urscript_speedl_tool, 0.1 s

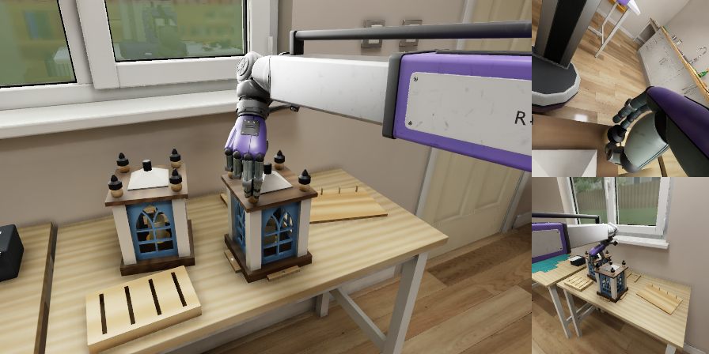R -22 321 605, -6 100 1, -7 0 -100, 30, tips 15 25 122, 24 70 122, 7 70 123, -8 31 78, -18 32 70. Base. Camera 550, 0 44 90, 100 -1 0

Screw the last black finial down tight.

speedl(in_tool([0.000, 0.000, 0.000, 0.00, 0.00, 0.00]), a=5)
rq_move(175)
set_thumb([0.006, 0.019, 0.001])
set_index([0.000, 0.000, 0.000])
set_middle([0.000, -0.015, 0.000])
set_ring([0.000, 0.000, 0.000])
set_little([0.000, 0.000, 0.000])
set_base([0.000, 0.000, 0.00])
